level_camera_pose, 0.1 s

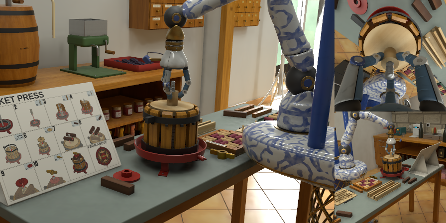R 32 331 1497, 1 100 1, 43 -1 90, 29, tips 0 -23 146, 18 12 146, -19 12 146. Base. Camera 572, 1 25 97, 100 -4 0
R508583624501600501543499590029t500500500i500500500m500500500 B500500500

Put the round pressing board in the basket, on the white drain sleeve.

R508585624501600501543499590014t500531481i464476470m539477468
